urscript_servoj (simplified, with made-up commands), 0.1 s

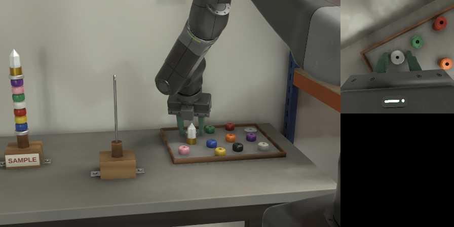R joints -4 75 60 -32 30 -115, 791 -60 22, 35 -24 -91, -57 -82 -1, 45. Torso joints 527. Camera -311 465 465, 88 -37 -31, -38 -92 0
servoj([-0.0741, 1.3041, 1.0390, -0.5582, 0.5152, -2.0089])
rq_move(151)
set_torso([0.527])

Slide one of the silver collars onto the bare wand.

servoj([-0.0741, 1.3044, 1.0384, -0.5572, 0.5163, -2.0100])
rq_move(244)
